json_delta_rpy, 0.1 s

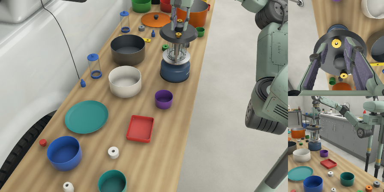R 705 -105 317, 0 1 -100, 89 45 0, 36. Base. Camera 108 636 847, 52 -47 -71, -68 -74 -1

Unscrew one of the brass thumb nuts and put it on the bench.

{"arm": {"position": {"x": 0.7, "y": -0.3, "z": -0.2}, "rotation": {"roll": 0.0, "pitch": 0.0, "yaw": -11.1}}}
